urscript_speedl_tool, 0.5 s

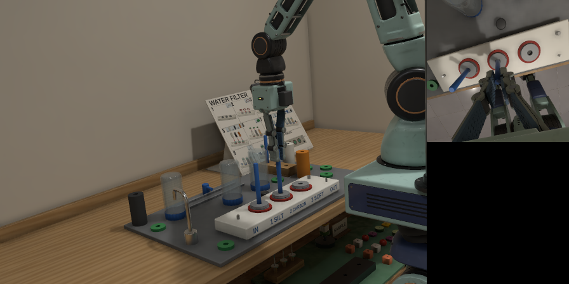R 134 322 1193, 0 100 0, 73 0 68, 11. Base. Camera 1353, -2 22 97, 99 11 0

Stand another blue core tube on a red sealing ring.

speedl(in_tool([0.000, 0.000, 0.020, 0.00, 0.00, 0.00]), a=5)
rq_move(241)
set_base([0.000, 0.000, 0.000])
